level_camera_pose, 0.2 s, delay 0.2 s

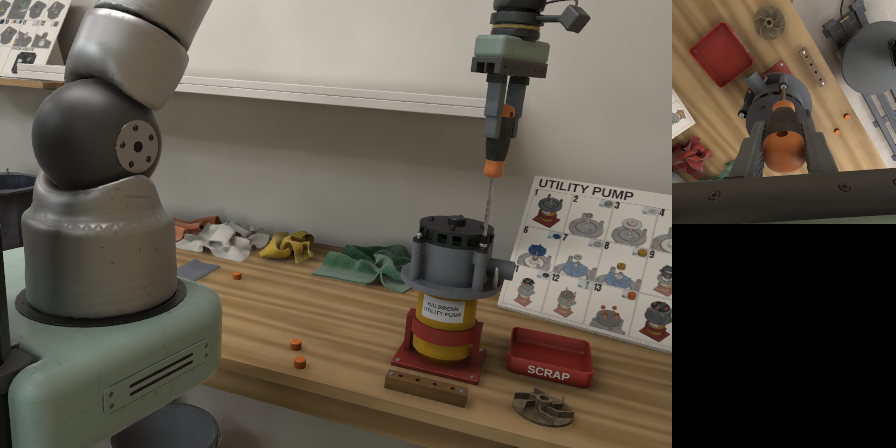R 235 57 804, -1 100 0, -77 -1 -64, 31. Base. Camera 448, 2 25 97, 100 -7 0
R559514451499600500423499436031 B500500500

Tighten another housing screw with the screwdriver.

R558515451499600500404499527022
